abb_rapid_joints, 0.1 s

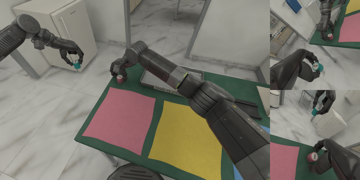R joints 70 -1 -67 63 59 -61 0, 555 140 33, 0 0 -100, 55 84 0, 52, tips 15 13 124, 24 80 125, 6 81 125, -10 40 66, -22 39 60. L joints 82 57 -73 69 107 -68 -46, 569 364 108, 0 0 -100, -60 80 0, 24, tips 14 -26 124, 25 -66 126, 6 -65 125, -10 -43 56, -22 -42 51. Torso joints 283. Base. Head 6 49. Camera 94 11 517, 62 6 -78, 10 -100 0
T_ROB_R: MoveAbsJ [70.3,-0.9,-67.2,62.9,59.2,-61.5,0.0], vmax, fine, tool0;
T_ROB_R: g_MoveTo 52.2;
T_ROB_R: Set_thumb [14.6,13.3,124.2];
T_ROB_R: Set_index [23.7,80.2,125.2];
T_ROB_R: Set_middle [6.3,80.6,125.3];
T_ROB_R: Set_ring [-10.0,40.4,65.9];
T_ROB_R: Set_little [-21.7,38.7,59.5];
T_ROB_L: MoveAbsJ [82.0,57.1,-73.0,68.8,107.3,-68.3,-46.4], vmax, fine, tool0;
T_ROB_L: g_MoveTo 24.3;
T_ROB_L: Set_thumb [14.4,-26.3,124.1];
T_ROB_L: Set_index [25.3,-66.3,125.8];
T_ROB_L: Set_middle [5.6,-64.9,125.1];
T_ROB_L: Set_ring [-9.9,-42.8,56.1];
T_ROB_L: Set_little [-21.8,-41.7,50.8];
Set_torso [282.9];
Set_base [0.0,0.0,0.0];
Set_head [5.6,48.7];

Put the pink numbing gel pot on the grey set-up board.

T_ROB_R: g_MoveTo 42.0;
T_ROB_R: Set_thumb [14.6,19.3,124.2];
T_ROB_R: Set_index [23.7,75.2,125.2];
T_ROB_R: Set_middle [6.3,75.6,125.3];
T_ROB_R: Set_ring [-10.0,40.3,65.7];
T_ROB_R: Set_little [-21.5,38.7,59.6];
T_ROB_L: g_MoveTo 9.4;
T_ROB_L: Set_thumb [15.9,-40.5,120.4];
T_ROB_L: Set_index [23.8,-58.4,123.8];
T_ROB_L: Set_middle [6.4,-59.5,123.3];
T_ROB_L: Set_ring [-10.0,-43.0,56.1];
T_ROB_L: Set_little [-21.4,-41.7,50.7];
Set_base [0.0,-0.1,0.0];
Set_head [5.8,48.6];
